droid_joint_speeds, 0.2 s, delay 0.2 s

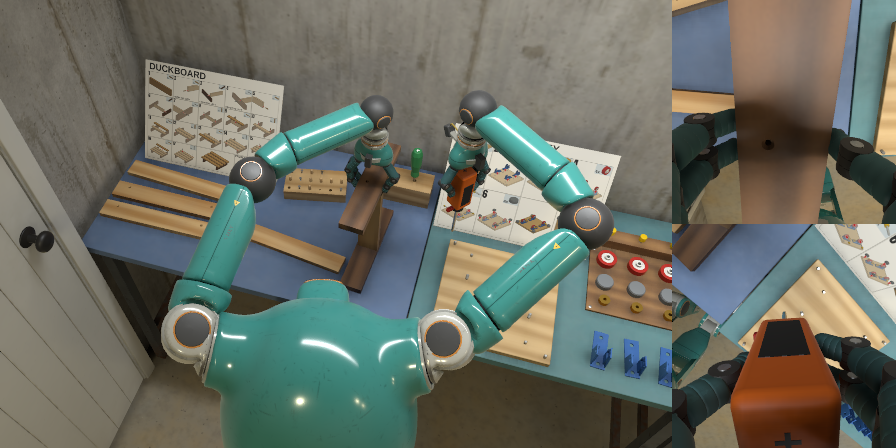R joints 119 81 -91 99 117 -98 99, 419 -298 365, -2 -1 -100, 54 -84 -1, 35, tips 0 -25 144, 12 27 146, -12 27 146. L joints 114 13 -78 51 106 -95 131, 487 -101 289, 0 1 -100, -35 -94 -1, 53, tips 0 35 145, 12 -35 146, -12 -35 146. Torso joints 488. Base. Camera -501 -58 1483, 59 3 -81, 3 -100 -1

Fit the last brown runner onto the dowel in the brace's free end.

[0.00, -0.01, 0.00, -0.01, 0.00, 0.00, -0.01, 0.84, 0.000, 0.000, 0.000, 0.000, 0.000, 0.000, 0.000, 0.000, 0.000, -0.05, -0.03, -0.02, -0.01, -0.03, 0.04, -0.01, 0.70, 0.000, 0.000, 0.000, 0.000, 0.000, 0.000, 0.000, 0.000, 0.000, 0.000, 0.000, 0.000, 0.00]
